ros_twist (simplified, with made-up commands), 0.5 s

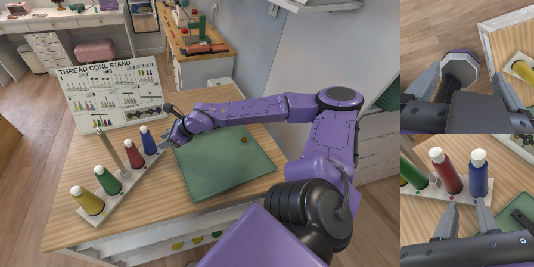R 511 -234 134, 57 43 -70, 60 -80 1, 33. L 427 278 228, 0 0 -100, 56 -83 0, 94. Base. Camera 108 -53 639, 50 -45 -74, -67 -74 0

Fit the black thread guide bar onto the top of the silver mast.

right_twist: {linear: {x: 0.017, y: -0.216, z: -0.061}, angular: {x: -0.18, y: 0.17, z: 0.52}}
right_gripper: {position: 0.033}
left_twist: {linear: {x: 0.000, y: 0.000, z: 0.000}, angular: {x: 0.00, y: 0.00, z: 0.00}}
left_gripper: {position: 0.094}
cmd_vel: {linear: {x: 0.000, y: 0.000}, angular: {z: 0.000}}
